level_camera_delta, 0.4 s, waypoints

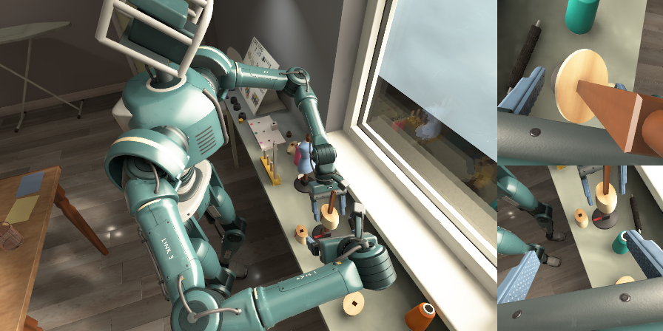R 156 628 366, -8 72 68, 99 0 12, 104. L 208 811 563, 10 89 -45, -97 -1 -23, 80. Base. Camera 941, -5 71 71, 100 8 0

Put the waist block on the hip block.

R496546532503498501460 L498442517503495500500 B500500500
